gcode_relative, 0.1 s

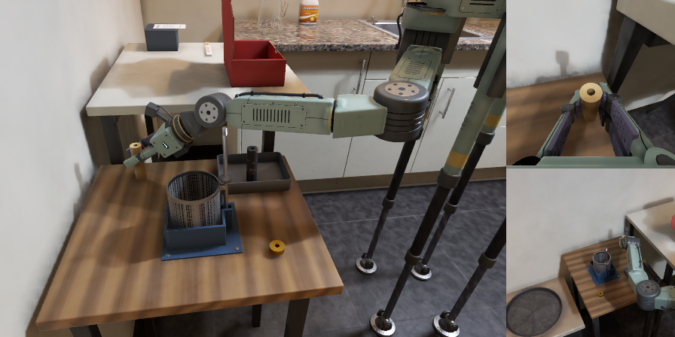R 934 269 55, 82 -6 -57, -6 -100 1, 23. Base. Camera 627 925 479, 3 -83 -55, -100 -6 3

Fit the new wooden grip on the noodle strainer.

G91 G1 X-0.1 Y1.6 Z7.0 A0.0 B0.0 C0.0 S0.5
